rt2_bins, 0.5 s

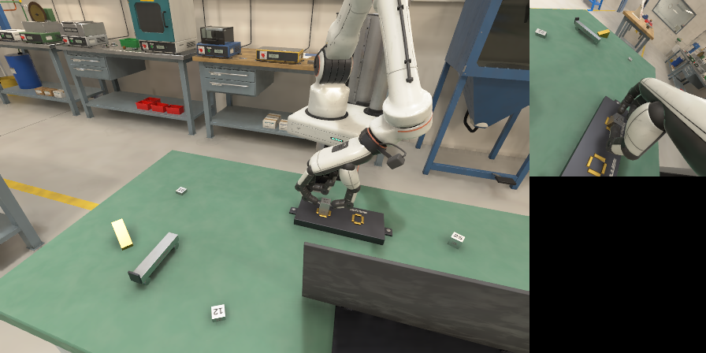R 519 223 41, 1 1 -100, 30 -95 -1, 17, tips 25 40 155, 24 94 157, 9 62 105, -14 57 90, -30 55 83. Base. Camera 1060 419 494, -68 -49 -55, -59 81 1

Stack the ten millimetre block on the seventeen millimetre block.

0 128 126 149 128 128 128 213 127 125 128 127 132 128 128 128 128 128 128 131 128 128 128 128 128 128
